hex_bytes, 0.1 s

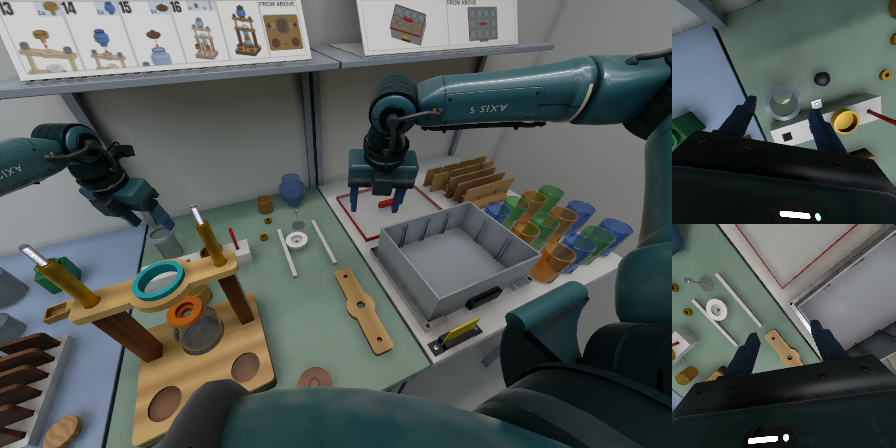R 77 310 398, 0 98 22, 100 1 -4, 71. L -416 377 421, 3 98 20, 99 0 -14, 74. Base. Head -23 42. Camera 1271, 0 67 74, 100 0 0

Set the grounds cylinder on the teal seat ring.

8008008008008008005B07FC7FE83480080080053F800800800800800
